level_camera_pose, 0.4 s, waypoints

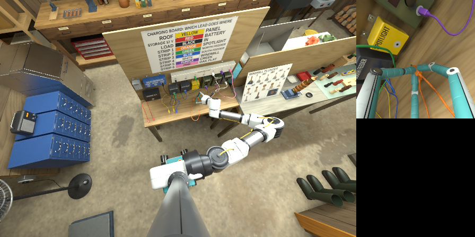R 185 975 616, -27 71 65, 27 70 -66, 5, tips 0 -6 196, 10 4 198, -10 4 198. Base. Camera 1047, 0 93 38, 100 1 0
R546744404473571565527570434005t500500500i500500500m500500500 B500500500

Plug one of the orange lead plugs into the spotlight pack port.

R547741414478567571519574436009t500510496i478490491m522490491
